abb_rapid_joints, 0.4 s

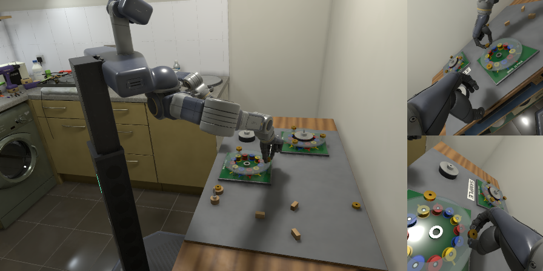R joints 81 96 -115 105 92 -28 -4, 448 -325 77, 0 0 -100, 91 42 -1, 18, tips 15 29 124, 23 61 125, 6 63 125, -10 43 56, -22 42 51. L joints 25 75 -88 114 54 -69 41, 388 -46 136, 0 0 -100, -64 77 0, 44, tips 15 -17 124, 24 -76 125, 7 -77 125, -10 -40 66, -22 -39 59. Torso joints 616. Base. Camera -250 -1078 707, 42 78 -45, 86 -50 -6
T_ROB_R: MoveAbsJ [81.3,95.7,-114.9,104.9,92.0,-27.8,-4.5], vmax, fine, tool0;
T_ROB_R: g_MoveTo 18.0;
T_ROB_R: Set_thumb [14.7,28.9,124.1];
T_ROB_R: Set_index [23.5,61.4,125.1];
T_ROB_R: Set_middle [6.3,62.5,125.1];
T_ROB_R: Set_ring [-9.7,43.2,56.1];
T_ROB_R: Set_little [-21.8,42.1,50.7];
T_ROB_L: MoveAbsJ [24.6,75.1,-88.0,113.8,53.7,-68.6,40.9], vmax, fine, tool0;
T_ROB_L: g_MoveTo 44.2;
T_ROB_L: Set_thumb [14.9,-17.2,124.1];
T_ROB_L: Set_index [24.0,-76.0,125.1];
T_ROB_L: Set_middle [6.6,-76.8,125.1];
T_ROB_L: Set_ring [-10.2,-39.9,65.9];
T_ROB_L: Set_little [-21.7,-39.0,59.5];
Set_torso [615.7];
Set_base [0.0,0.0,0.0];

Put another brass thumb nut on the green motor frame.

T_ROB_R: MoveAbsJ [80.1,95.0,-115.0,112.6,54.2,-36.0,50.4], vmax, fine, tool0;
T_ROB_R: g_MoveTo 2.9;
T_ROB_R: Set_thumb [16.7,41.5,121.1];
T_ROB_R: Set_index [22.5,56.0,123.4];
T_ROB_R: Set_middle [6.3,55.5,122.1];
T_ROB_R: Set_ring [-9.9,42.8,56.9];
T_ROB_R: Set_little [-21.5,41.3,50.8];
T_ROB_L: MoveAbsJ [24.5,75.3,-87.8,114.0,53.9,-68.8,41.1], vmax, fine, tool0;
T_ROB_L: g_MoveTo 43.8;
T_ROB_L: Set_thumb [15.0,-17.3,124.1];
T_ROB_L: Set_index [24.0,-75.6,125.1];
T_ROB_L: Set_ring [-10.2,-39.9,65.8];
T_ROB_L: Set_little [-21.4,-38.9,59.5];
Set_torso [614.6];
Set_base [0.0,-0.2,0.0];
